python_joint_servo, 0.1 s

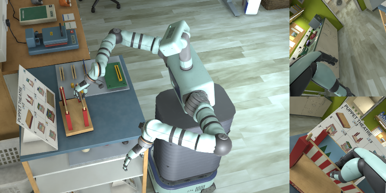R joints 101 54 -77 97 82 -80 93, 632 -96 152, 9 3 -100, 99 6 9, 1, tips 13 32 104, 18 45 106, 3 45 105. L joints 130 113 -109 127 -132 86 -137, 462 403 203, 0 0 -100, -91 -42 0, 81, tips 13 10 103, 18 -89 104, 3 -90 105. Torso joints 169. Base. Camera 676 1229 1525, -20 -66 -72, -96 27 3
right.servo_j([1.759, 0.935, -1.346, 1.686, 1.423, -1.390, 1.622])
right.gripper.move(0.001)
right.move_thumb(0.013, 0.032, 0.104)
right.move_index(0.018, 0.045, 0.106)
right.move_middle(0.003, 0.045, 0.105)
left.servo_j([2.272, 1.970, -1.902, 2.222, -2.307, 1.498, -2.395])
left.gripper.move(0.081)
left.move_thumb(0.013, 0.010, 0.103)
left.move_index(0.018, -0.089, 0.104)
left.move_middle(0.003, -0.090, 0.105)
torso.move(0.169)
base.move(0.000, 0.000, 0.000)

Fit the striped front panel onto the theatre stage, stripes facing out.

right.servo_j([1.692, 0.918, -1.361, 1.694, 1.329, -1.348, 1.648])
right.gripper.move(0.000)
right.move_thumb(0.014, 0.042, 0.101)
right.move_index(0.017, 0.038, 0.104)
right.move_middle(0.004, 0.042, 0.103)
